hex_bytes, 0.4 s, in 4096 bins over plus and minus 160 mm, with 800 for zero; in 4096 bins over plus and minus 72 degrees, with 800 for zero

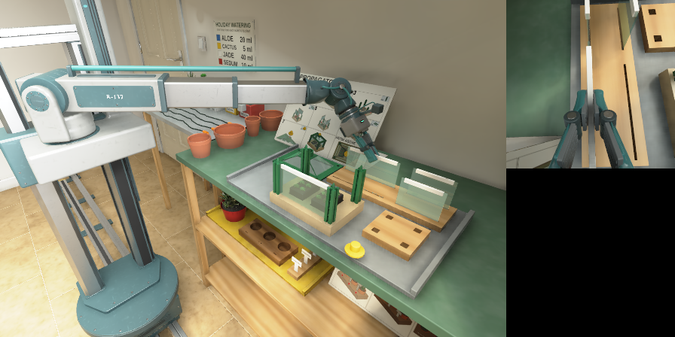R 350 418 781, 44 75 -49, -75 0 -66, 6. Base. Camera 1343, -2 49 87, 100 4 0

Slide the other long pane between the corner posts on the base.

8FA80A6DE800800800FFF800800800
